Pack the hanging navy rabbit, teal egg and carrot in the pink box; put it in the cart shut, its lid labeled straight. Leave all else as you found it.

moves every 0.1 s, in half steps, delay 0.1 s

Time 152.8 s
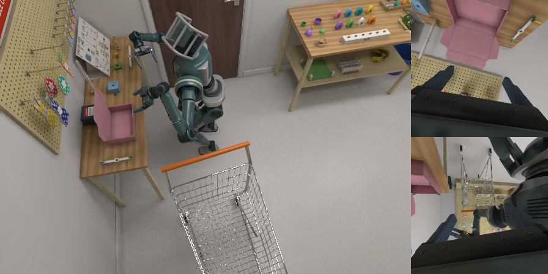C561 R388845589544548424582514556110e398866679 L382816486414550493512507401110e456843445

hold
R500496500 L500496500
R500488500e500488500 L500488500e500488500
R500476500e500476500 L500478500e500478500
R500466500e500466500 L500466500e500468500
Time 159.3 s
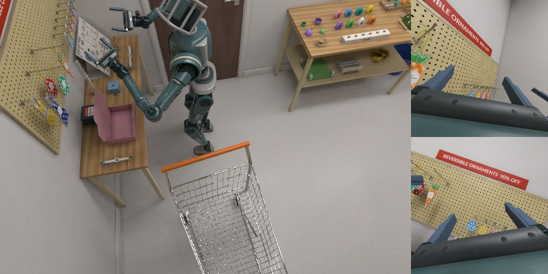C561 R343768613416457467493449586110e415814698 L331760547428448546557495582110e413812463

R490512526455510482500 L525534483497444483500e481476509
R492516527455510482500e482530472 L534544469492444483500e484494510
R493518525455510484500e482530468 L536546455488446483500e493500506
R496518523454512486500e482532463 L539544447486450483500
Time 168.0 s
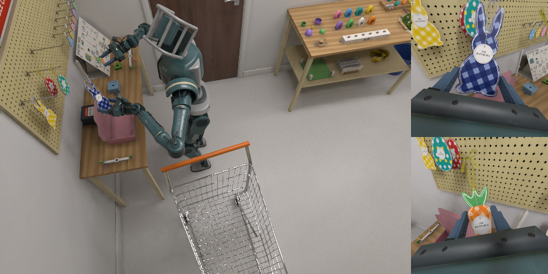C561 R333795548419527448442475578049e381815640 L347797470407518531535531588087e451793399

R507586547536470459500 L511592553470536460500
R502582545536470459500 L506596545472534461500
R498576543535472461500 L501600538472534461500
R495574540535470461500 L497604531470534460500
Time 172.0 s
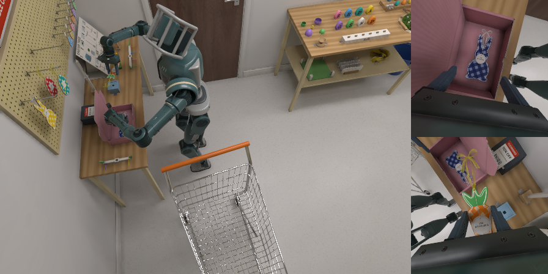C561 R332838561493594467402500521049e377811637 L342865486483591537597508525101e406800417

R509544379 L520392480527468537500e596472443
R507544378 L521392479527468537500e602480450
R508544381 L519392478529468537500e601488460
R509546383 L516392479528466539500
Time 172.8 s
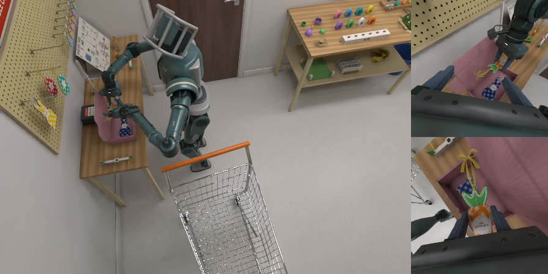C561 R335860511493594467402500521049e365822598 L349818478422546543560534573110e443793400

R506616463 L470406508528466539500
R504620476e521542472 L464406512530466540500e435524517
R501608487499500502500 L458408516530466540500
R499586497 L453410521529466542500
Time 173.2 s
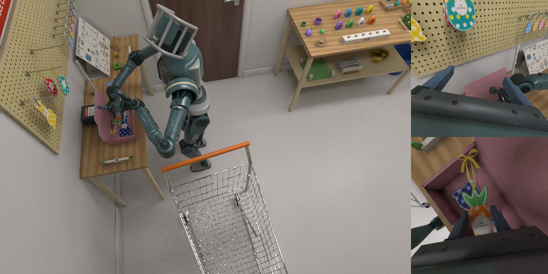C561 R336884501493594467402501522049e369831589 L344798479405514527530530591110e436798402

R500558500 L453414522529466542500
R501534503500500500512 L453416521528466539500e385536575
R501514503 L456416520528466539500e391526587
L462424520527468537500e403516588
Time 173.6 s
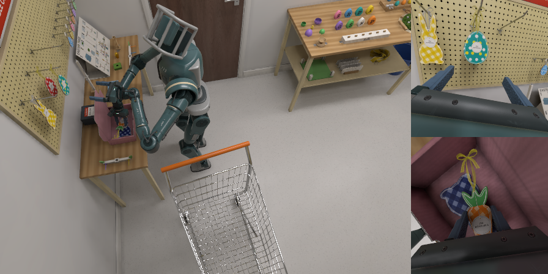C561 R336897500493594466402500522052e372836586 L333779484402481502499514599110e412806414

L476454513516480523500e442508559
L494484504505492509500
L502498496
hold
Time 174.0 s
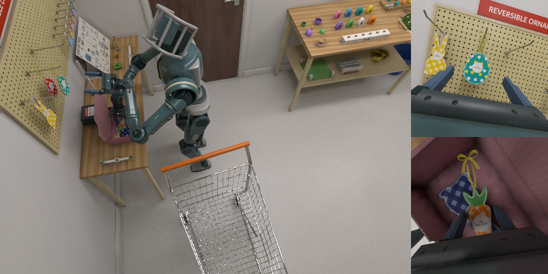C561 R336898501493594466402500522061e372836586 L328768487408465484483499598110e399808427

hold
hold
hold
hold
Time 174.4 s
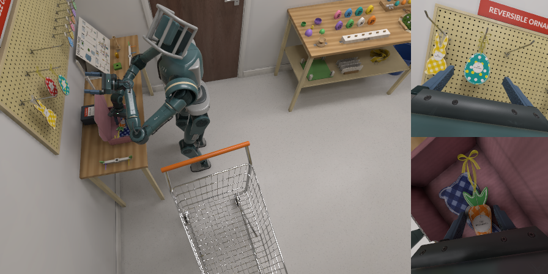C561 R336898501493594466402500522061e372836586 L328769487408465484483500599110e399808427

R500494500 L494500499
R498454499 L457502494
R498412499 L420502488498502499500
R498394504 L405504486e488492512
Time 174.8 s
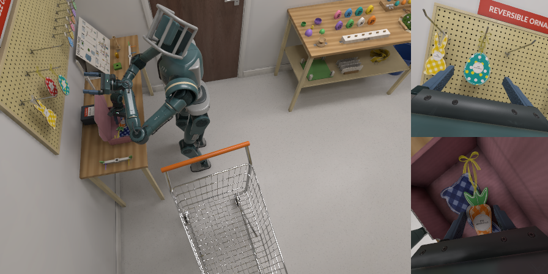C561 R337894501493594466402500522061e371835587 L324769486408465484483500599110e398808427

R499398513 L410504486e484490515
R495408531 L419504490e483492519
R491420549 L432504491e483492519
R487432569 L459500494e491496511
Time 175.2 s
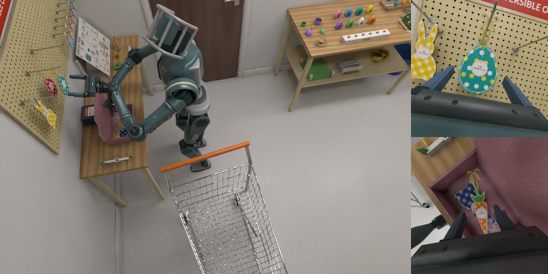C561 R336872504492594467402500522061e367827592 L305769483407465484483500599110e395807430

R486446579
R491468553
R498490519
hold
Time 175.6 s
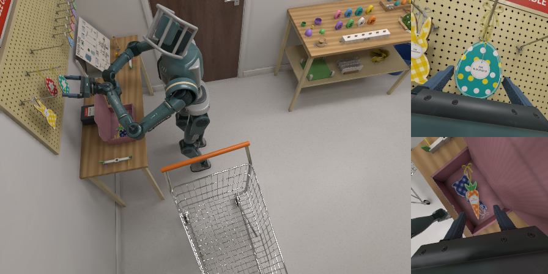C561 R334860518492594466402500522061e366822605 L300769482407465485484500599110e394807432

L498502499501500498494
hold
L500498500500500500494
L500500500500500500494
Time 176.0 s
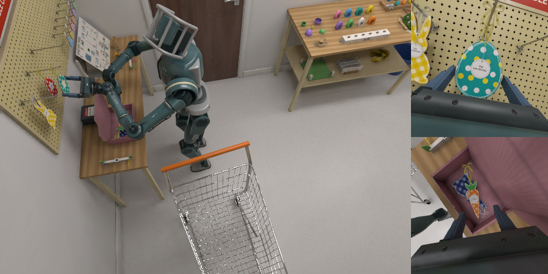C561 R334860518493594467402500521061e366822605 L300769482407466485484500599104e394806432

L500500500500500500494
L500500500500500500494
L500500500500500500494
hold
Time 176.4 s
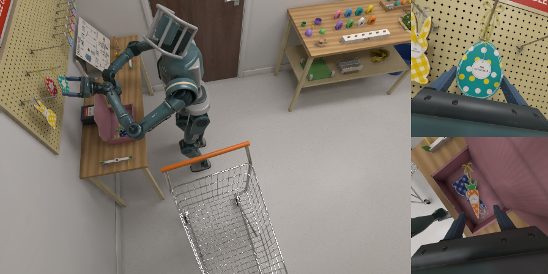C561 R334860518493594467402500521061e366822605 L300769482407466485484500599095e394806432

L500500500500500500494
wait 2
R484468535500500500494 L512486503
R470436570 L531474505
R463422586 L559468511
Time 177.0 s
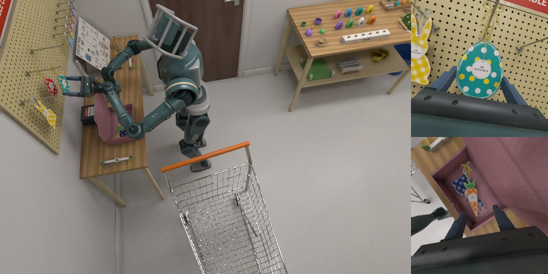C561 R331856523492594467402500521055e366821606 L302767482407466485484500599095e394806432

R465424581498500499494 L582470513e514490478
R465430563492494499500 L603478514e514488478
R462440544485490500494e505474533 L615492517498500499500e517494477
R461450524478484501500 L601518515492508490500e529502469
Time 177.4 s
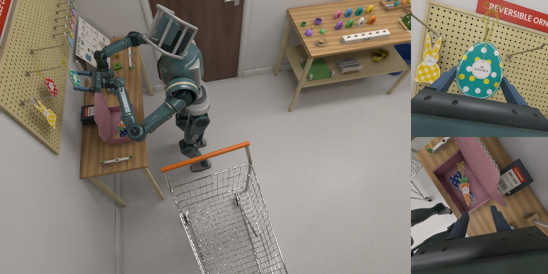C561 R324840538494592462402501518045e366814618 L321762486407466485484501599095e396804428

R461456504471478502497 L576544511485518480500e546498453
R461464484464472501500 L553570504479528469500e566492438
R461468474458470501500 L538586504472534461500e580484431
R461468469455470502500 L534590502469536457500e586476436
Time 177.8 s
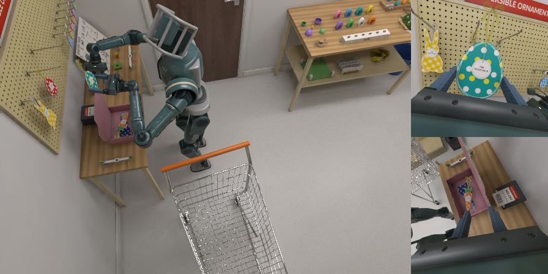C561 R316831538502581441400503500040e367812619 L336774488402483503501515599095e406803418

R465472471459470503500 L536592503469536457500e587470445
R478482481474480504500 L533594504471536458500e580468455
R493494492490494502500 L531598503470536456500
L527600503470538456500
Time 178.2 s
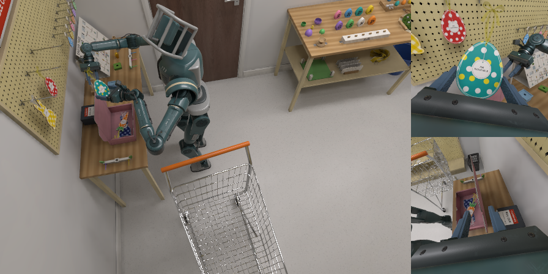C561 R310826533513564424402499482040e364814611 L343794488406517529533531589095e424798406

L523600504471538456500
L515602505471536458500
L510606507469536457500
L500610509469538457500
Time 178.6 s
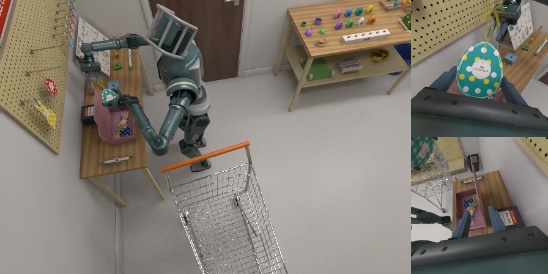C561 R310826533512564424401499483040e364814611 L347815489427552544565533568095e430793403

L491612509470538456500
L484612510469536457500
L482612510471536458500
L481614509473534462500e414516560
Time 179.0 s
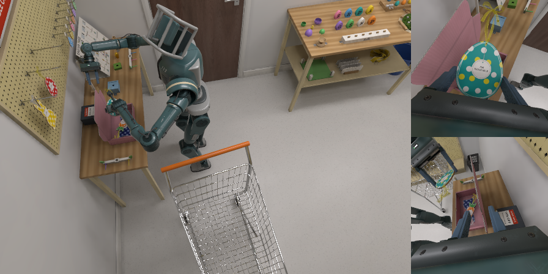C561 R310826533512564424401499483040e364814611 L344839491461581545589520541095e417794409

L481616507475530467500
L485618504479524473500
L492622503487516481500
L497626501493508492500e476554538
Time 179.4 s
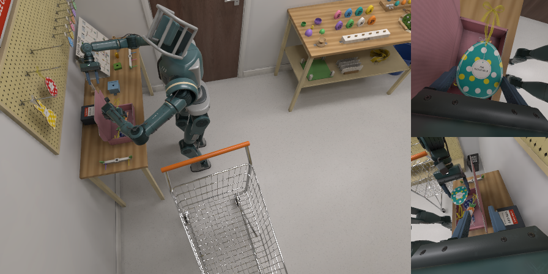C561 R310826533512564424401499483040e364814611 L341865492491593536598502520095e401800422

L500628500496502498500e489556530
L500612500e496552524
L500590500e500544520
L500558500
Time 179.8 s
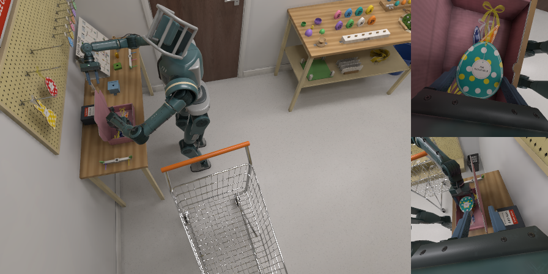C561 R310826533512564424401499483040e364814611 L340891492494594533598500518095e397812430

L500532500500500500512
L500512500
hold
hold
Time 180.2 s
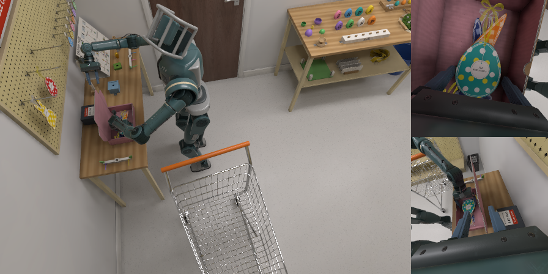C561 R310826533512564424401499483040e364814611 L340897492494594533598500518107e397816432

hold
hold
hold
hold
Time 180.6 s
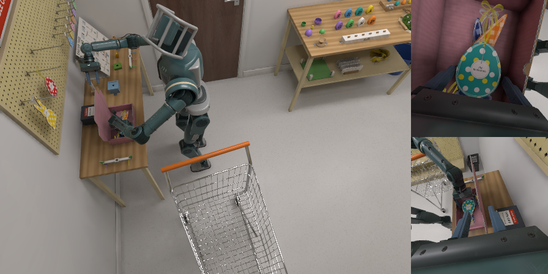C561 R310826533512564424401499483040e364814611 L340897492494594533598500518107e397816432

hold
hold
hold
hold
R504518477501498498500 L501478498
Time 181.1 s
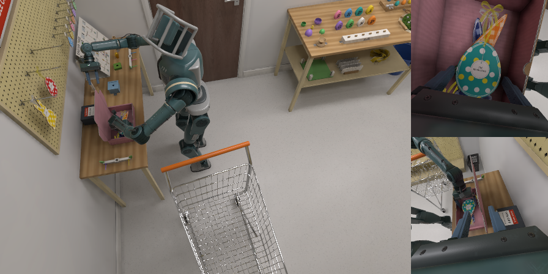C561 R310826533512564424401499483040e364814611 L340897492494594533598500518107e397816432

R506536457 L503458499502500501460
R509542451 L513466499508500501460
R508538458500500500472 L527488499514498502460
R508532464 L524498500510498502460
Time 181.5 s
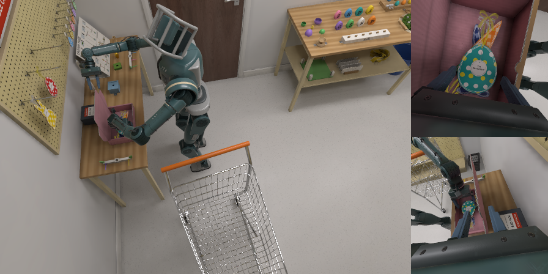C561 R311831526514564424402500482040e364816607 L341891492493593536598500518096e399814429

R506522472500500500462 L517500501504500500500
R502512486 L518500504
L524500504
L526500505
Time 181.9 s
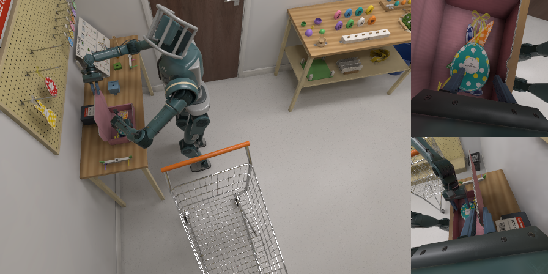C561 R312837520514564424402500482011e364819603 L346891492493591540598500518060e403814425

L523500504
R500500500e496486509 Le502492495
Re493474516 L505500502
Re494474517 L502500501
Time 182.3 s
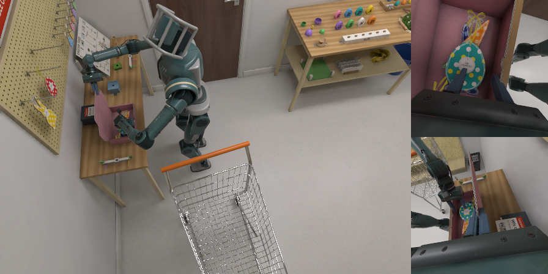C561 R312837520514564425402500482002e364818604 L350891493492591540598500518056e404814423

Re493472515
R501500503499500513500e500480529
R505500502493500539500
R511502505491500559500
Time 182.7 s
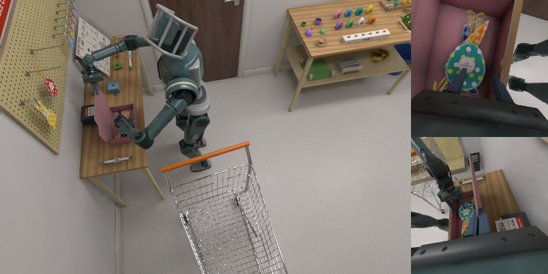C561 R312837520512564424402497482002e363813608 L350891493493591540598500518056e404813423

R514504504488500569500
R512506503487500571500e540526566
R512508503487500571500
R510510502487500571500
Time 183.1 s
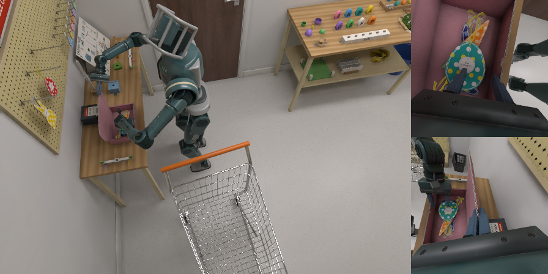C561 R315838521484556419413452484002e371818623 L350891493493591540598500519056e404813423

R508512501487498571500
R508512501487498571500
R506514501487500571500
R505514502487500571500
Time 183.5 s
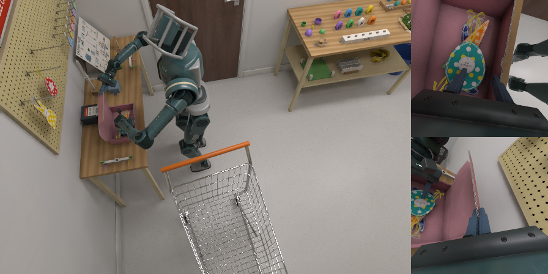C561 R317840521460533414449415491002e380826631 L351891493493591540598500519056e404813423

R504514502487500571500
R500514500488500569500
R500514500488500569500
R498514499488500569500
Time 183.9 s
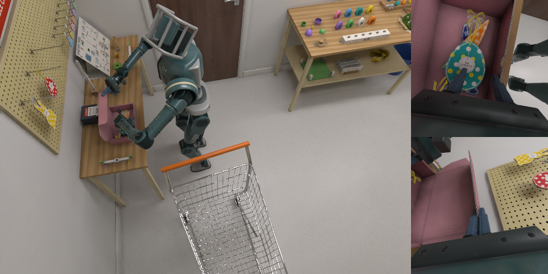C561 R318843521451501413498400500002e385833632 L350891493493591540598500519056e404813423

R496514498487500571500
R496512498489500559500
R500506500494500532500
R500498500501500498540
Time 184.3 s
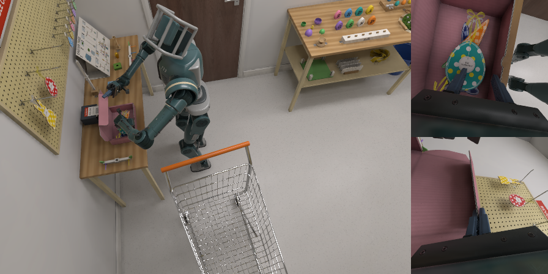C561 R317846521458470414545411509002e385839624 L351891493493591540598500519056e404813423

R500490500508502464540
R502488501511502441537
R502488501513502431500
R499486502513500431500 L498482499
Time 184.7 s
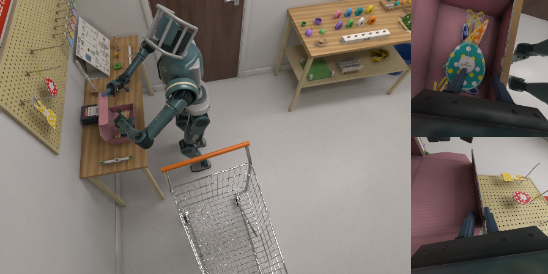C561 R318845521453482413527404505026e386837628 L351891493493591540598500518056e404813423

R497484501512500431500 L491438491
R497484501512500431500e478462510 L487408475499500502500
R496486498513500431500e469454501 L494416440
R503482517513500442500 L503436411500500500480
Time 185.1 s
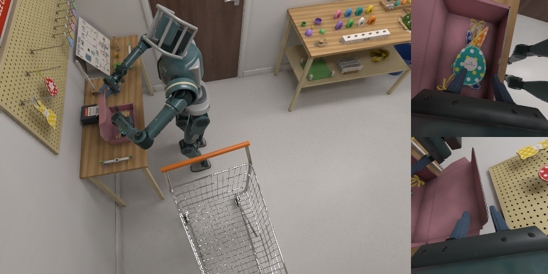C561 R318841521453516413475403496045e383830632 L349879491492591540598500518056e405808420

R524472559508500468500 L507448393
R531470591507502484500 L505450392
R509478587513506475500 L497446400e544470470
R478488567522508462490 L485442407503500499500
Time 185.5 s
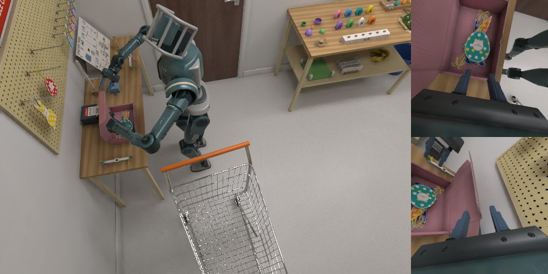C561 R322836532460535415448415490045e385819642 L351867470492591540598501519036e417802410

R462498555528510453500 L468434420
R458502549529512450500 L455426434503500499500
R462506540530512448500 L444416450504500502500
R468508527530512448500 L429420463504500500500
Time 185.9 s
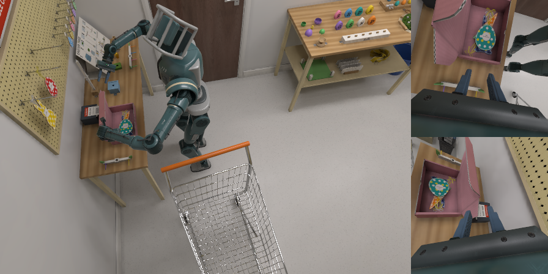C561 R316835545470561427423439481035e381810642 L345852452492590542598500518036e420796408

R471510511530512448500 L413440478504500500500e430478543
R472514503532512449500 L416466491
R475514497532510449500 L446486498
R482510496526510457500 L478498499
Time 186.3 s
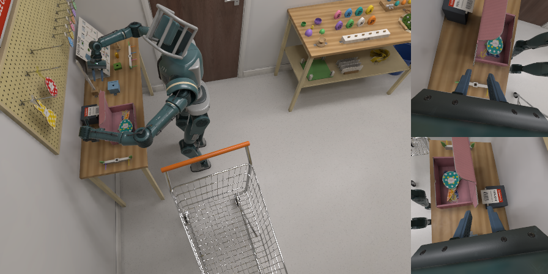C561 R309837549493583445405478479035e369804627 L328838447492589545598500518036e407792416

R493504497515506476500
hold
hold
hold
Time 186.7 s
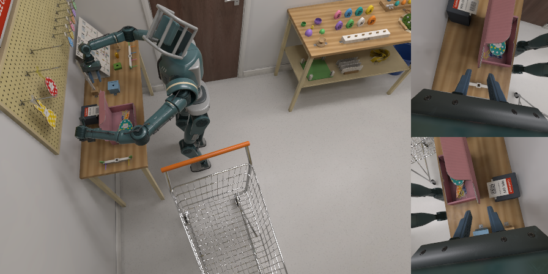C561 R307838548509589456402501482035e362800615 L326838446491589545598500518036e405792418

hold
R504532482 L501532513501500498500
R509564467501498498500e497524481 L502562529501498498500
R510576458e497528477 L503576537501498498500
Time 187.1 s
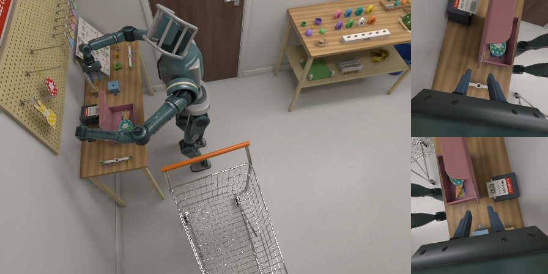C561 R307840547508589456402500482035e362802614 L326840447492589545598500519036e405793418

R508568462499498497476e498528475 L503568532501498498476
R510558469 L500556529
R505546478500500500470 L498542523500500500467
R503526488 L499524513
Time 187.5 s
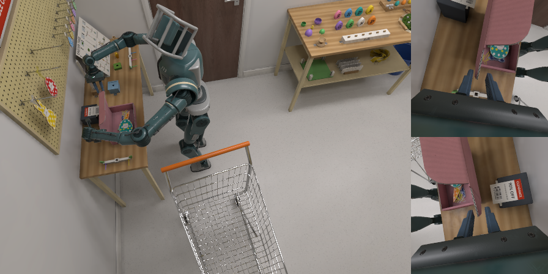C561 R309855539511589456402502480020e362808609 L326855454492589545598498520024e404800420

hold
L500500500
hold
hold
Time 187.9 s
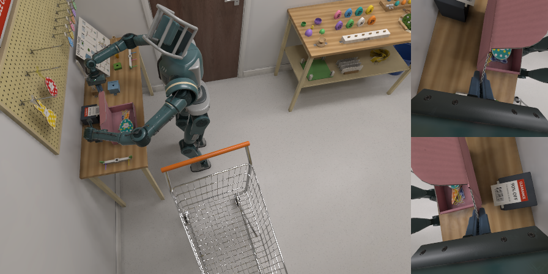C561 R309858537511589456402502480002e362809608 L326858456492589545598499520002e403801420

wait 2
R500500500499504502500 L502500501501496498500
R509498500498524504500 L512500503499474502500
R520498500499548506500 L522500505498452504500e550486457
R530500501498560510500 L529500509497442507500e558480454
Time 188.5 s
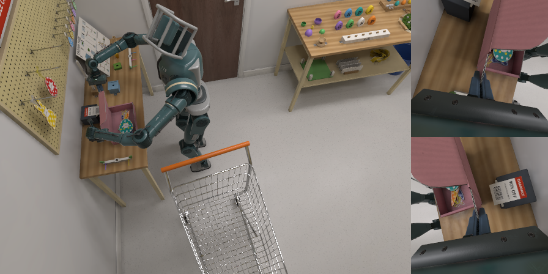C561 R310858537504589455400501493002e363809611 L327858456485589543595500533002e406801418

R531500499495562511500 L528502511498440510500e555484461
R532504497494560513500 L528504515499438513500e552484467
R533504495492560514500 L528506515501438513500
R534506493489560515500 L528508520503440517500e533508484
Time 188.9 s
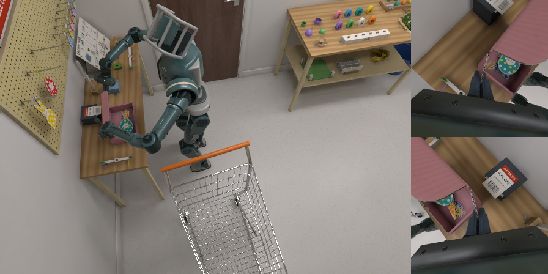C561 R317859537476587456407493537002e369810624 L333859459460586530571508570002e418797409

R535506492488558517500 L528508521505440518500e526528492
R534510487485558518500 L527510523506440520500
R533514484483558519500 L524514524509442524500
R532514484480558520500 L522516525513442525500
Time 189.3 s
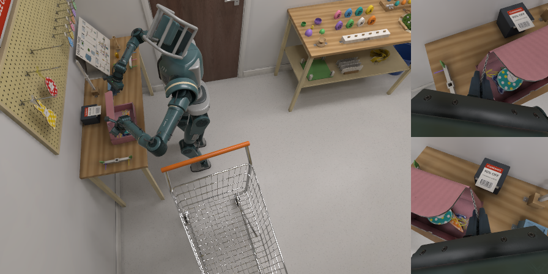C561 R325861536448578466434489574002e372816628 L339861463438578511532512594002e425801406

R532516484478556521500 L521516527514442528500
R531518481474554523500 L520518529517444530500
R528522482472552523500e518570445 L518520528520448533500
R524524485476538524500 L518522523516462533500
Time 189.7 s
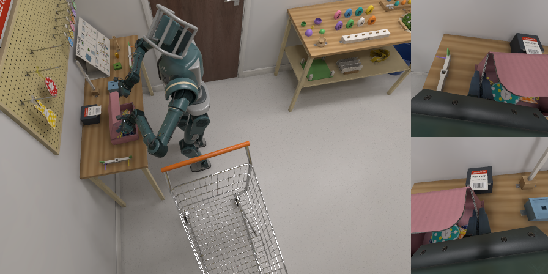C561 R331864533424562481473497596002e376831620 L344864468423562488487504599002e423814410

R522526490483522527500 L518524519507478532500e499554526
R521528497490508531500 L518526515501492531500e510540518
R522530499494502532500 L519528511497500531500e516538514
R520534500496498533500 L517532510496502533500e518540515
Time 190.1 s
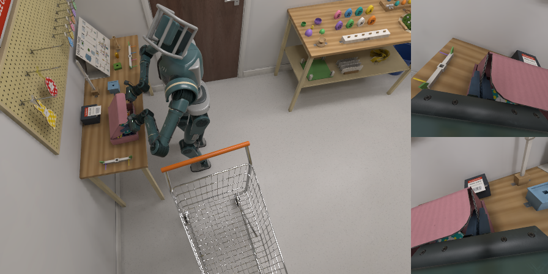C561 R335869532411543486488507599002e381841615 L348869470412542477472495596002e423827416

R518536499498498534500 L517536510496502533500
R516538498497500536500 L516536509493502534500
R514538498497498536500 L516536509491504533500
R509526500508492526500 L510526507488510521500
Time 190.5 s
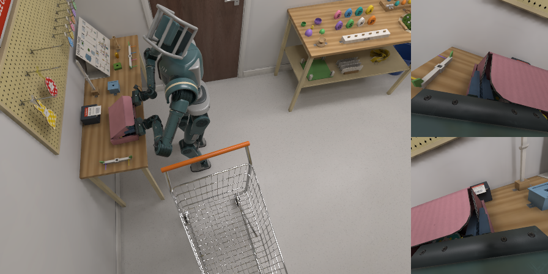C561 R339876533403518485486509599002e387847614 L351876471405517475473493596002e426836420

R502512501518488513500 L505512502482516505500
R498504499515490505500e489486506 L501504503486514498500
R499502497508496501500
hold
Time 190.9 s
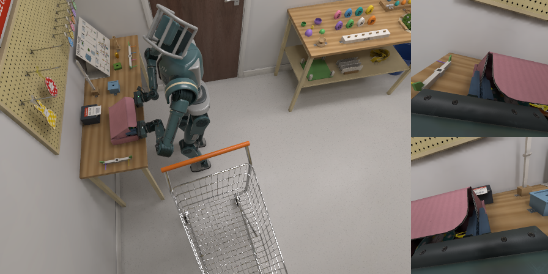C561 R339879534403510480480500598002e388847615 L352878470403510479479501598002e428837421

hold
R498500495504498502516
hold
L500502504
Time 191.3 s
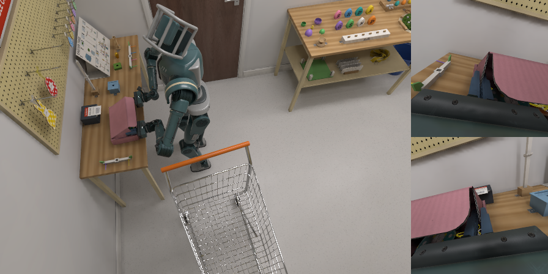C561 R340879534403510479479500598012e388847615 L352878471403511480480501598002e428837421

hold
R498502499
R500502500
R514500502
R538496508
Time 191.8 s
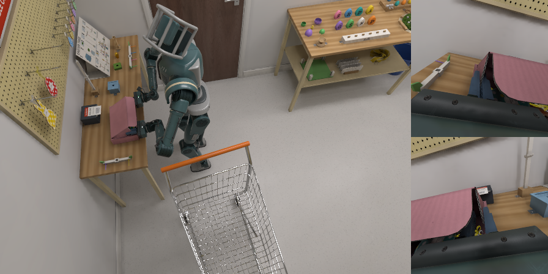C561 R339879534403510479479499598018e388847615 L352878471402511481481502598002e428837420

R557494510
R565494512e517510510
R549492533502498490500e509490537
R514486576505490474500e501442595
